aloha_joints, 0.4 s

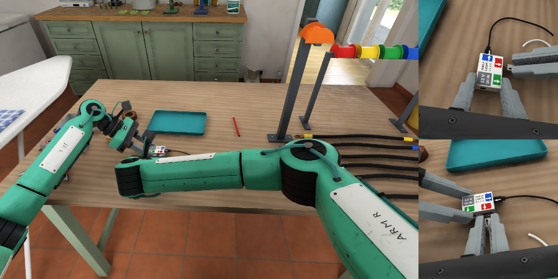R joints 80 -17 -104 75 -155 80 99, 608 273 24, 83 11 -54, 13 -99 1, 9. L joints 37 41 -19 82 -88 89 -66, 646 315 19, 10 -74 -67, -99 -14 1, 35. Torso joints 539. Camera 139 19 539, 75 14 -65, 18 -98 0
[0.639, 0.722, -0.340, 1.426, -1.527, 1.559, -1.151, 0.31, 1.392, -0.304, -1.822, 1.308, -2.709, 1.400, 1.734, 0.08, 0.539]

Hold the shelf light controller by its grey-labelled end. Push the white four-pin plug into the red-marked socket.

[0.639, 0.722, -0.340, 1.426, -1.527, 1.559, -1.151, 0.22, 1.393, -0.304, -1.821, 1.299, -2.707, 1.392, 1.728, 0.00, 0.539]
